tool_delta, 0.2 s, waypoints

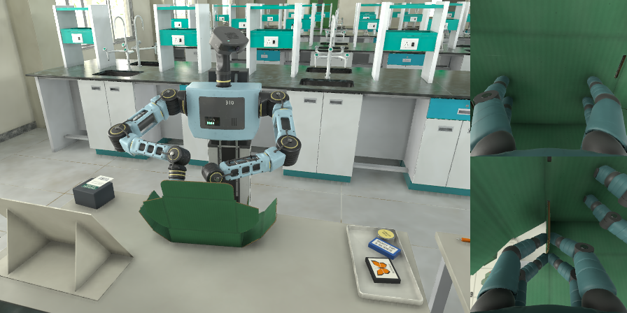R -221 685 1042, -6 82 -57, 99 0 -10, 0, tips 18 -7 130, 19 6 131, -19 4 130, -19 -6 130. L -80 756 1078, 0 100 0, 99 0 -10, 112, tips 19 66 131, 19 -67 130, -19 -67 131, -19 65 131. Base. Camera 771, 0 40 92, 100 1 0

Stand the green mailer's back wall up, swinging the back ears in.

R514501504500498500500t500521488i500467476m500469477r500530479 L499501508501500499490t500497501i500505502m500505502r500497501 B500500500
